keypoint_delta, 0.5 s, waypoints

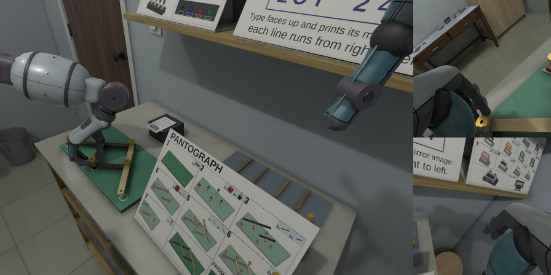R 192 87 174, 0 100 -1, 100 0 7, 119, tips 21 -14 152, 30 130 154, 6 130 155. L -378 540 606, 0 100 0, 82 0 58, 17, tips 22 -40 153, 34 -77 155, 8 -78 154. Base. Camera 609, 3 58 81, 100 -6 0

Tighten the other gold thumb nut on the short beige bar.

R499500500501501501501500501t500500500 L499500500472499522526499478t501504500i500496500m500496500 B500500500
